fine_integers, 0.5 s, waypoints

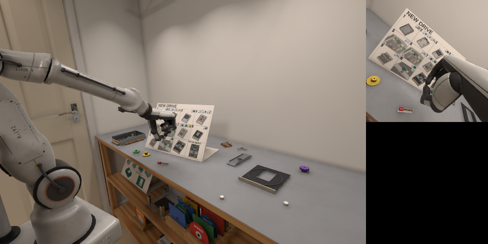R 546 -37 130, 24 -3 -97, 97 -8 24, 0, tips 24 52 155, 26 79 157, 9 62 94, -14 59 84, -30 58 76. Base. Camera -138 -609 419, 81 54 -23, 54 -84 -7
54591,-3726,13049,21745,19906,2339,0,2425,5150,15483,2578,7936,15740,919,6222,9431,-1448,5912,8356,-3049,5763,7595,0,0,0

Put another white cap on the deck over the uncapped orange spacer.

61267,13218,12593,23021,18198,2300,32,2516,5533,15341,2686,7619,15537,908,6219,9475,-1441,5874,8387,-3018,5753,7671,8,10,0
